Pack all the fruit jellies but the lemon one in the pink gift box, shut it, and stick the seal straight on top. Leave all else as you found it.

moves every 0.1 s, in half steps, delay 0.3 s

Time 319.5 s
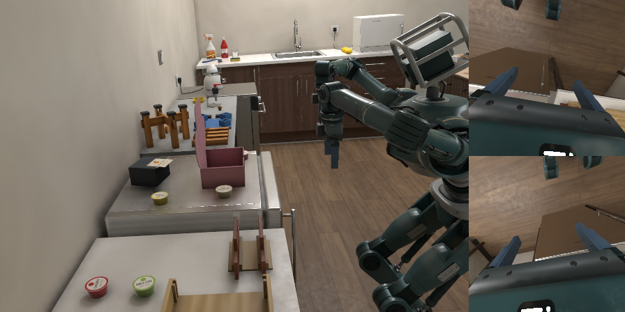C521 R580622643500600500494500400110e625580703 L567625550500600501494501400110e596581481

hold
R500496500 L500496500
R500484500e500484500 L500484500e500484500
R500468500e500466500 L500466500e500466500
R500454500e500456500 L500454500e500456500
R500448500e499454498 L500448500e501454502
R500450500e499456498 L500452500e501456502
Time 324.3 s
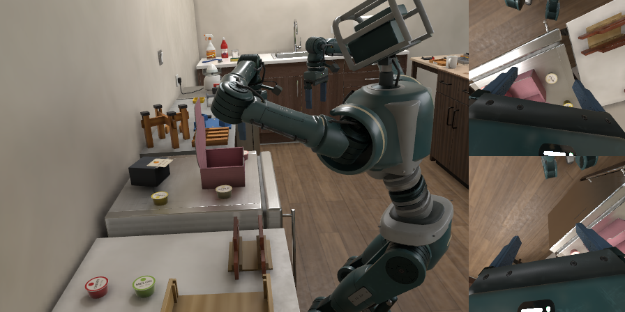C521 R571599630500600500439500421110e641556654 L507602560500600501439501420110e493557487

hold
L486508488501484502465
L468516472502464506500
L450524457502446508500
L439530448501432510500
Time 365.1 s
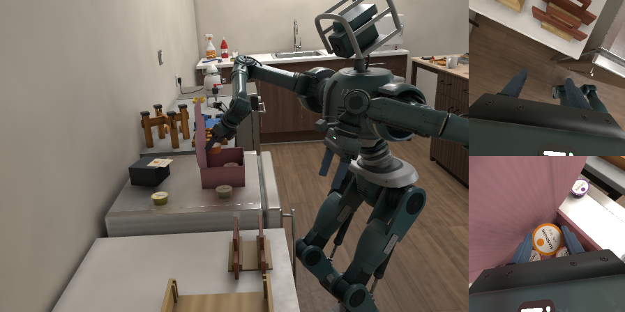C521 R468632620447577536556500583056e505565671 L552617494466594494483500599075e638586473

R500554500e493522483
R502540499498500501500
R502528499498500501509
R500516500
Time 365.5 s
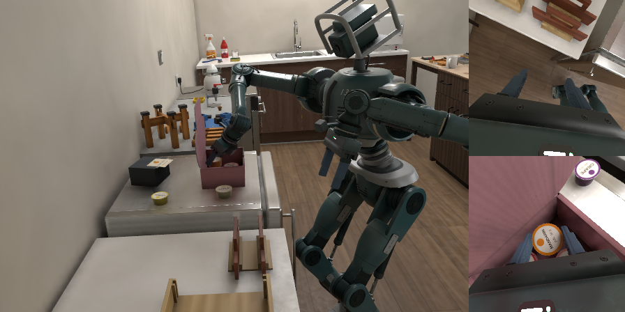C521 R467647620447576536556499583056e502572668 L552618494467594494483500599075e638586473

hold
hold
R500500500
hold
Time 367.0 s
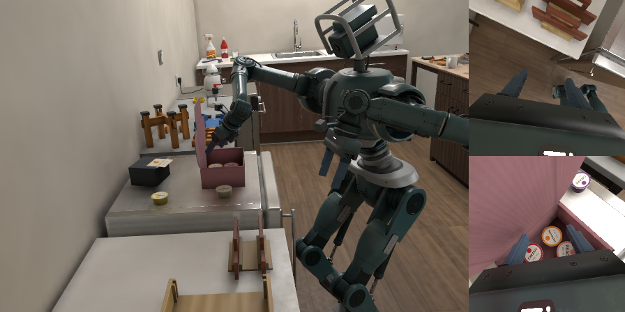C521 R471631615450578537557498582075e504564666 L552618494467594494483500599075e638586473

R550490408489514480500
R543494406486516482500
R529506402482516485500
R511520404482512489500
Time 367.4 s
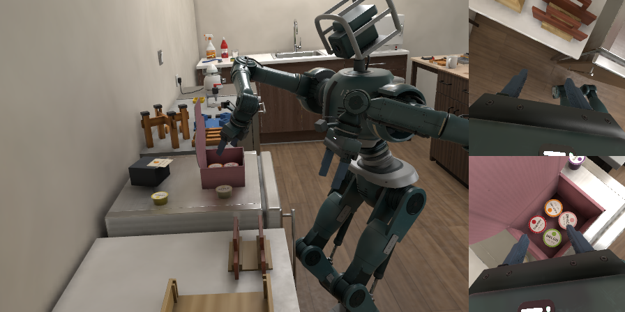C521 R483626596463585538562491578075e504563648 L552618494467594494483500599075e638586473

R480544425486502496500
R452560448490494503500
R448556468494492506500
R457544482494492508500
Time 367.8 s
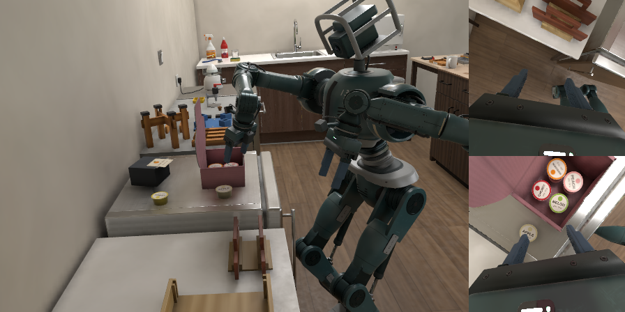C521 R490627575478592531569493572075e506568632 L552617494467594494483500599075e638586473

R472526492496494508500
R482514497499496504500
R491506499
hold
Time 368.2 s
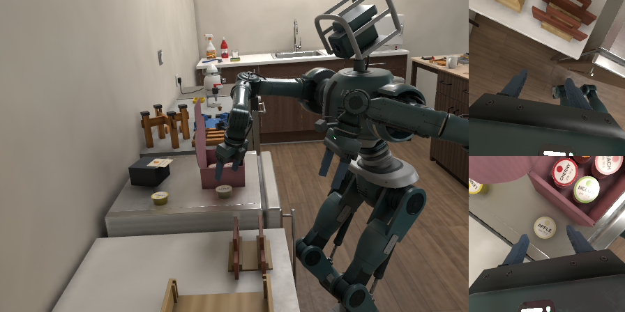C521 R480639566474593525566498575075e506575626 L552618494467594494483500599075e638586473

hold
R500500500
R500504500500500500497
R499516503
R499532504
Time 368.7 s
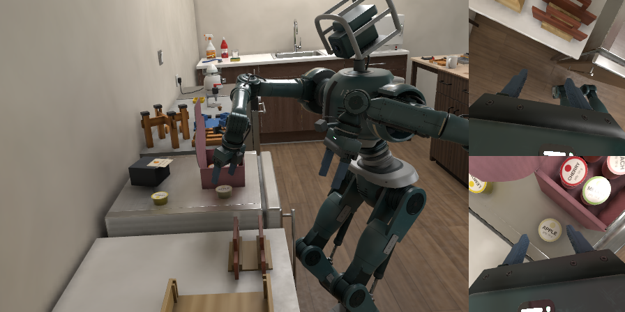C521 R478641566471593524565500576075e506576625 L552618494466594494483500599075e638586473

R498544507500500500497
R496546508e497516503
R494542506500500500497
R495532504
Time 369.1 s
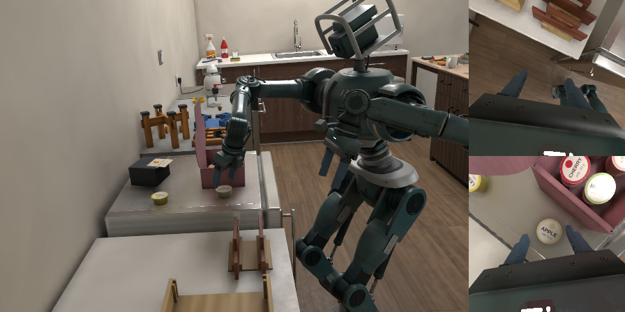C521 R478646566471593524565500576069e506578625 L552618494466594494483500599075e638586473

R498518501500500500497
R500506500
R500500500500500500497
hold
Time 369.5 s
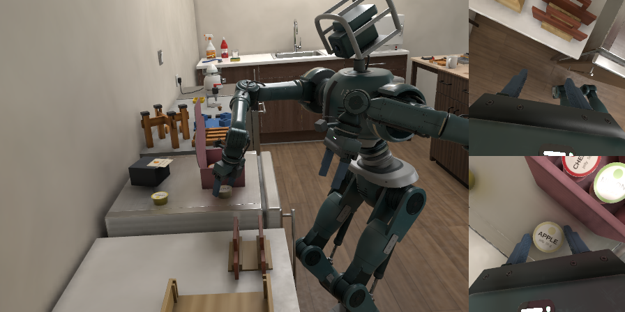C521 R477654568471593525565500576063e505582625 L552618494466594494483500599075e638586473

R500498500500500500497
hold
R500500500500500500497
hold
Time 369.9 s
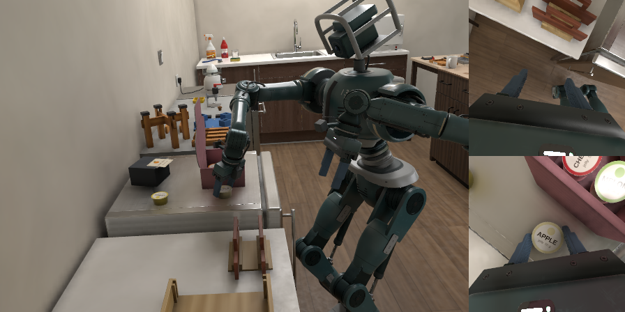C521 R477654568471593525565500576058e505582625 L552618494466594494483500599075e638586473

R502488499
R505466496
R504442499502500499500
R502420506508500499500
R498406520509502501500
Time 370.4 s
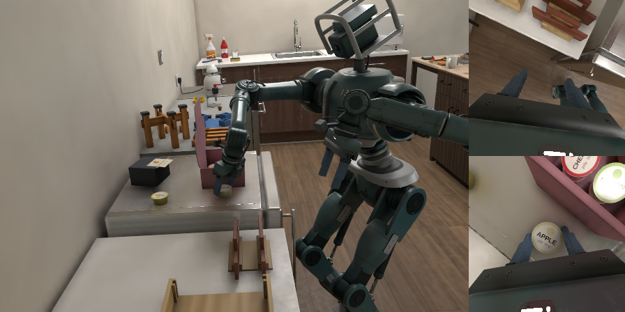C521 R477652568471593525565500576056e505582625 L552618494467594494483500599075e638586473

R497406537508504504500
R496422560497506505500
R500446580483506507500
R493474590481504506500
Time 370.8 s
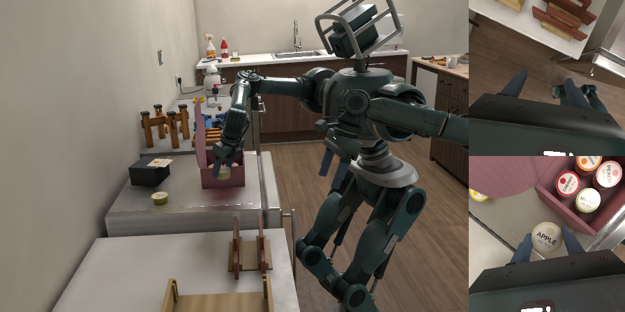C521 R477634570471591529565497576056e506573626 L552618494466594494483500599075e638586473

R475502592490502501500
R464522579501500496500
R464526558506498492500
R472520536508498493500
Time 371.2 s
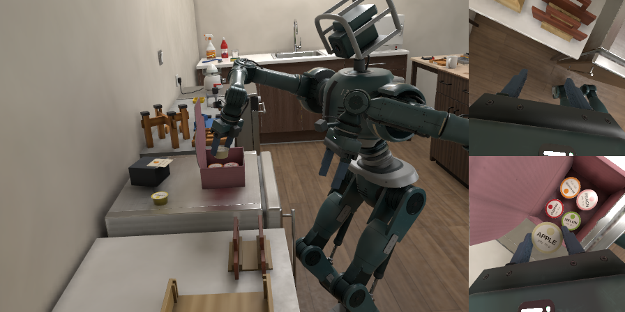C521 R476624588468592521568507573056e504565647 L552617495466594494483500599075e638586473

R483514520
R492506509504500499500
hold
hold
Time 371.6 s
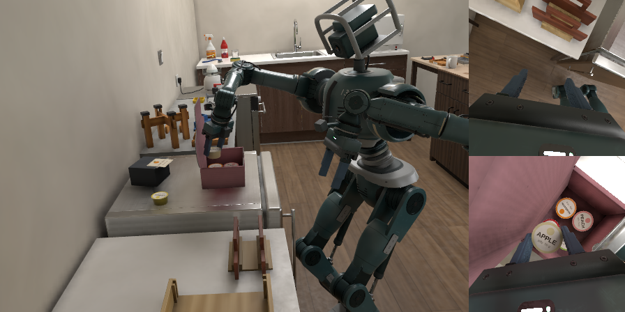C521 R469629600472593524567501574056e502568658 L552617494466594494483500599075e638586473

R499522503e500502500
R499546504
R499556503
R500554500
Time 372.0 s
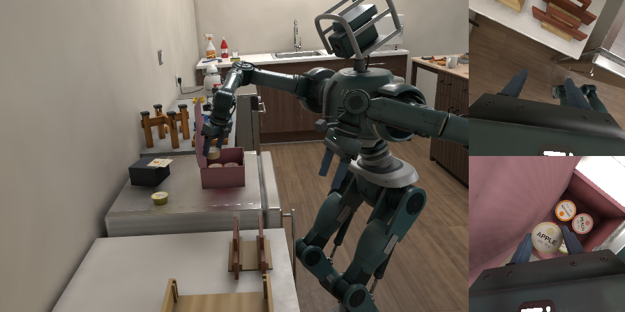C521 R468630600472593525567500574056e502569658 L552618494466594494483500599075e638586473

R500544500
R500534500498500501509
R500518500
hold
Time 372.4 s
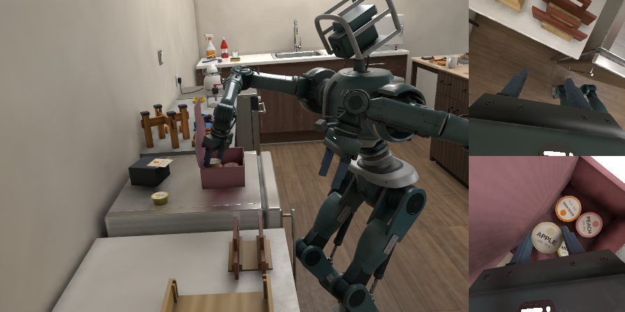C521 R468642601472593526567500574056e501573658 L552617494467594494483500599075e638586473

hold
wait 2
R500478500
R502454499500500500510
R513432500
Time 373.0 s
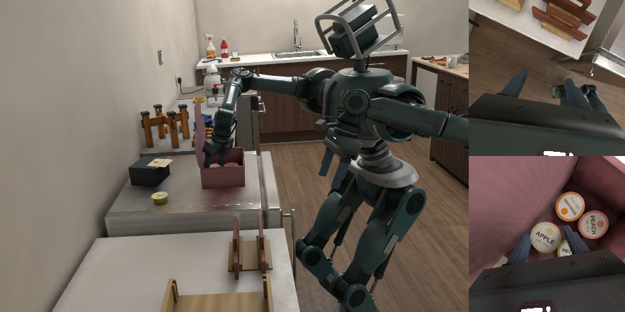C521 R468645601472593525567500574065e501575658 L552618494466594494483500599075e638586473

R530420501
R554428499502500499500
R573440498
R565460500e512466505
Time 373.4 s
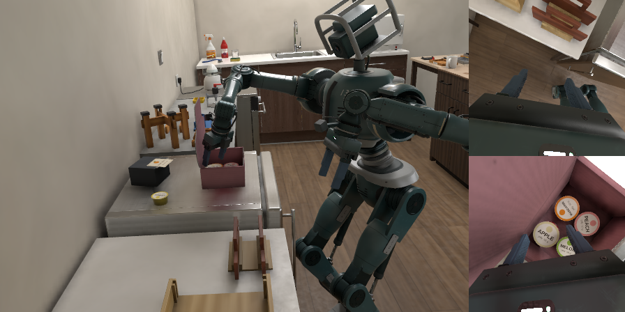C521 R469636601472593525567501574075e502571659 L552618494467594494483500599075e638586473

R546474500e509476501
R523488499
R506498500
hold
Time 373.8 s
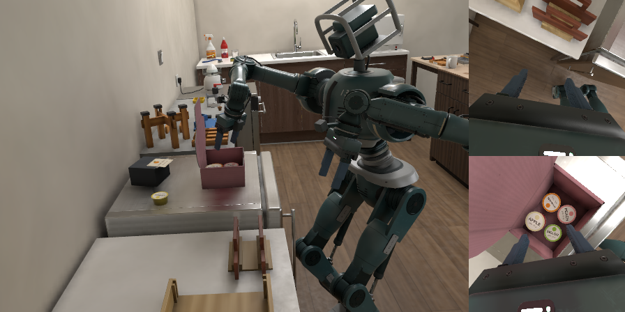C521 R483623601472593525567500574075e504563661 L552617494466594494483500599075e638586473

hold
B500500496
B500501485
R500500500 B501501470
B501501455
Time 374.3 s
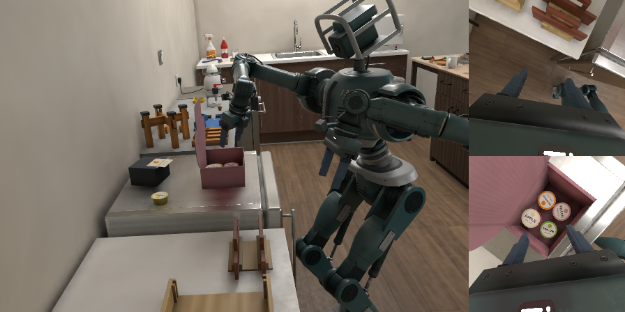C521 R486621600472593525567500574075e505562661 L552618494467594494483500599075e638586473

B501501443
B501502435
B501502433
B501502434
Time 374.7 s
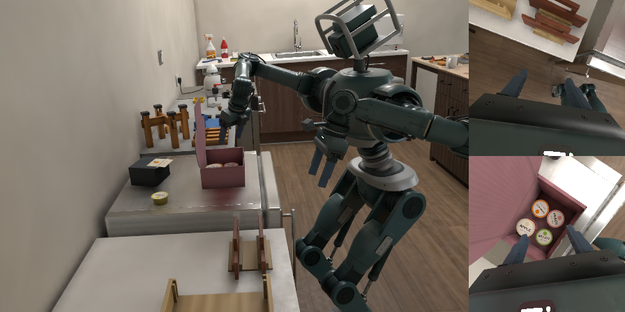C521 R485621610475593528573500568075e510562669 L543618499466594497492500600075e627586470

B501501438
B501501446
B501501459
B501501473
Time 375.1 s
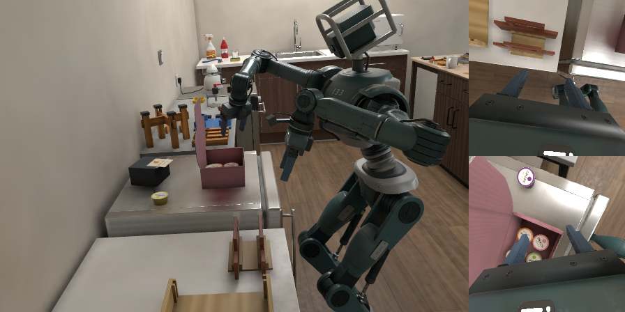C521 R489621635481593532586500551075e525562688 L522618514466594504512500599075e598586469

B500501488
hold
hold
hold
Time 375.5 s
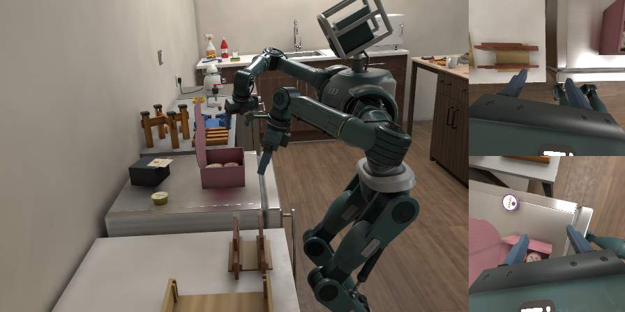C521 R494621650485593534592500540075e536562698 L511618526467594508525500597075e580586471

hold
hold
hold
R494506508501488502500
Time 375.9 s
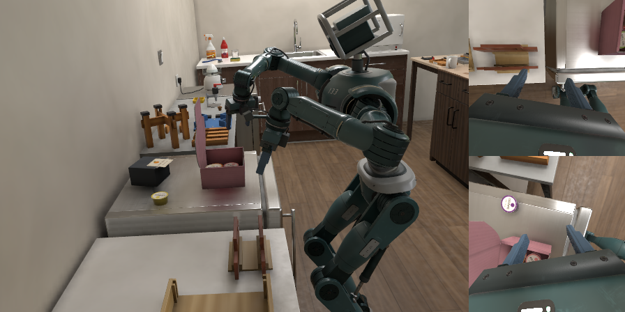C521 R494621651485593534592500539075e537562698 L511618526467594508526500597075e580586471

R487512517501476504500
R479520526502462508500
R470524531505450509500
R461528536506446511500
R452530539506446513500
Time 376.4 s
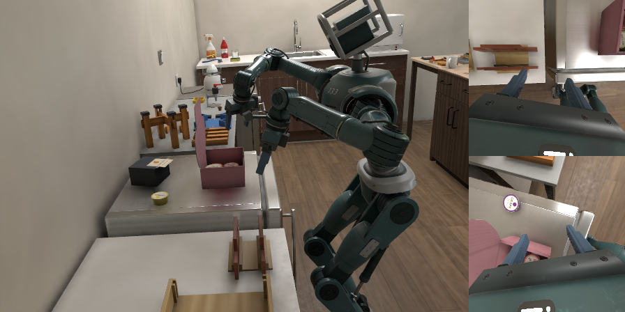C521 R493622652481592533588501547075e538563700 L511618526467594509526500597075e580586471

R440534542507448515500
R430536544507448517500e528528541
R424534539507446517500e523526532
R426530526507446517500e517530526
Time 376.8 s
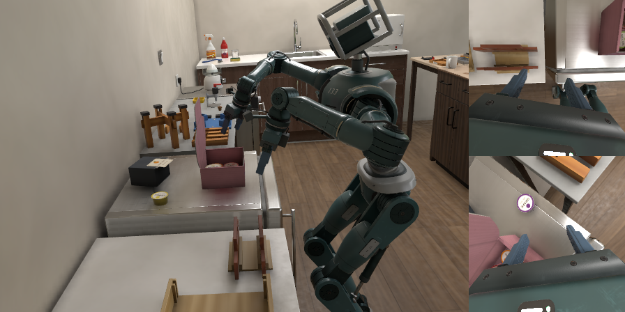C521 R484629660462589526562504578075e543568710 L511617526467594509526500597075e580586471

R434526509507446517500e506526513
R443520491506448513500
R457510482505458509500
R470506480502468508500
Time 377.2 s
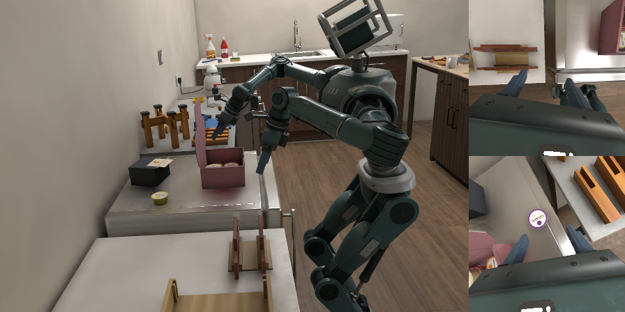C521 R468636669444582511525504597075e548574717 L511617526467594509526500597075e580586471

R482504485502478506500
R489502493501488504500
hold
R500500500500498500500
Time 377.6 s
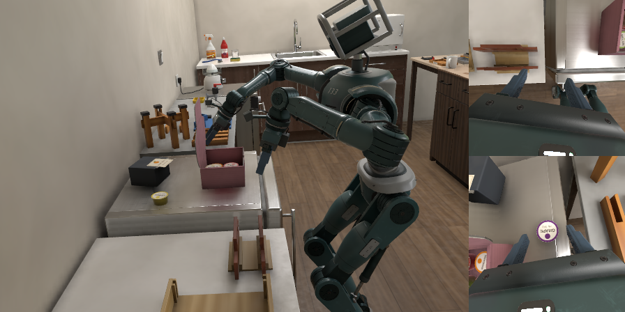C521 R458640666437577495492501600075e547578717 L511618526467594508526500597075e580586471

R500500500
hold
R500502500500500500497
R496518499500500500496
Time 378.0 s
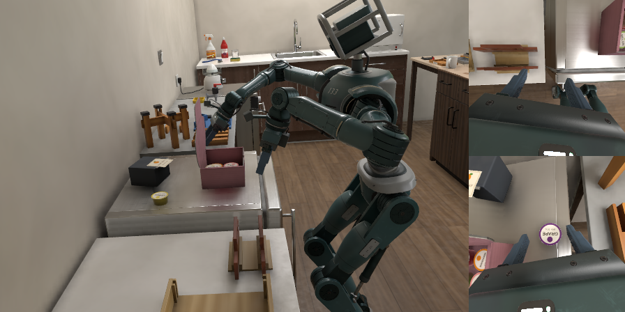C521 R457640665436576491486500599075e547578717 L511618526467594508526500597075e580586471

R492536501
R487546500500502500497
R485548499e482516485
R485544499500500500497
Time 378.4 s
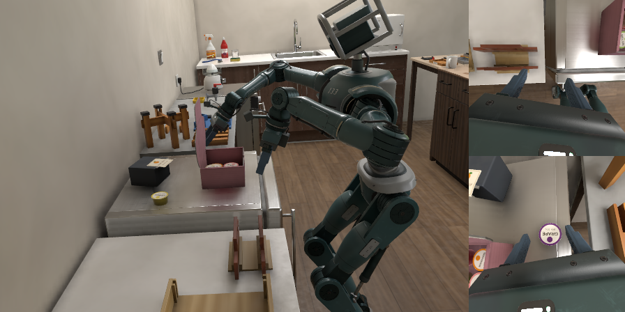C521 R457642665436576491486500599071e546579717 L511617526467594508526500597075e580586471

R487534498
R494520500500500500497
hold
R500500500500500500497
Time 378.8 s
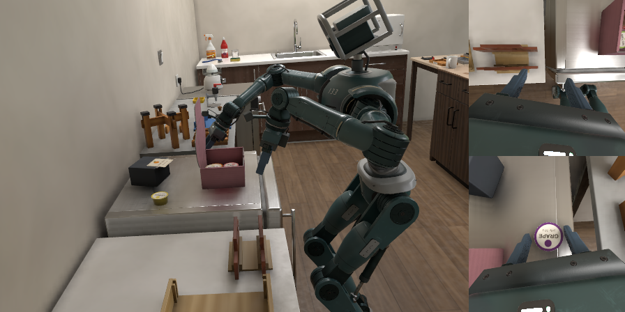C521 R453652665436577492487500599065e543583714 L511618526467594508526500597075e580586471

hold
R500500500500500500497
hold
R502496499500500500497
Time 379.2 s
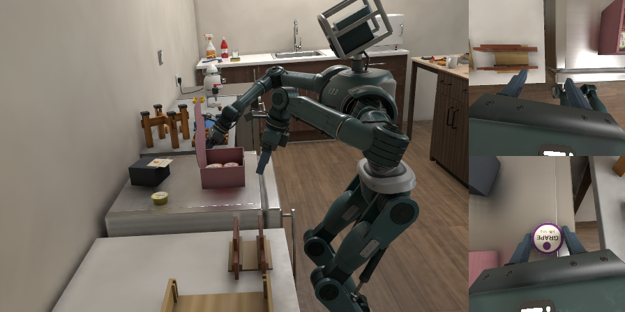C521 R453654665436577492487500599059e542585713 L511617526467594508526500597075e580586471

R509478501
R517456501500502500500
R533440491503512501500
R550432480508522504500
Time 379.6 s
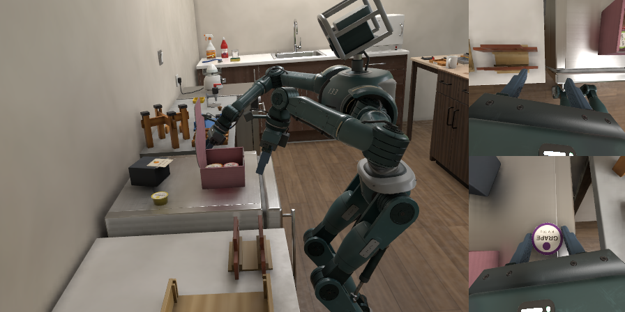C521 R453654665436577492486500599057e542584714 L511618526467594508526500597075e580586471

R560430466510532505500e493458483
R564434456511540507500e475454462
R560442445507542510500e463460443
R553452430502542512500e453468427
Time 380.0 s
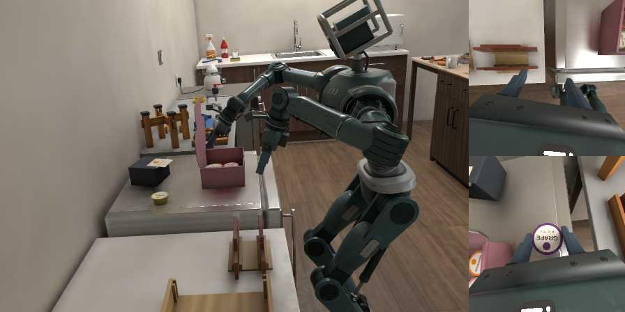C521 R460642663435576499495497600056e545579716 L511618526467594508526500597075e580586471

R537464412492536515500e448482416
R518480400484530516500e447494408
R497496400483528507500e450504398
R483504402486528496500
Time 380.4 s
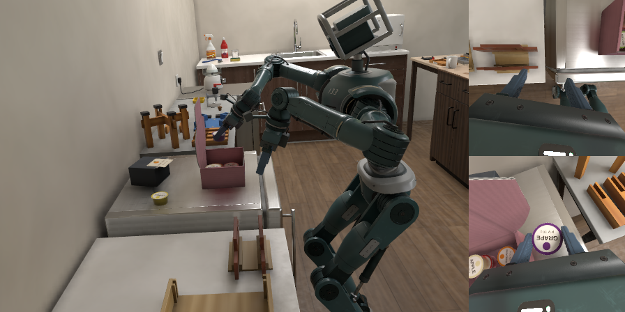C521 R473629651433570523526493596056e538570705 L511618526467594508526500597075e580586471

R475510422493524485500
R473512448498518480500
R479508473500510485500
R489504485499504492500
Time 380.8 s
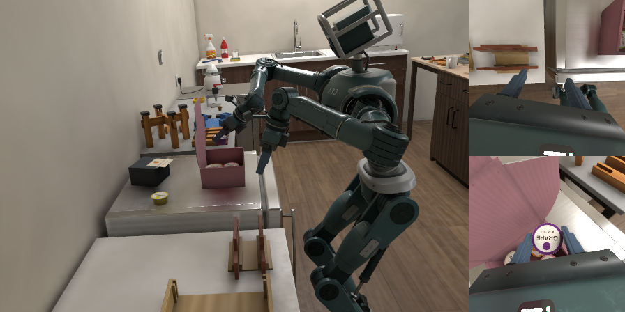C521 R473626629435569531547506588056e527571683 L511618526467594508526500597075e580586471

hold
hold
hold
R497514497
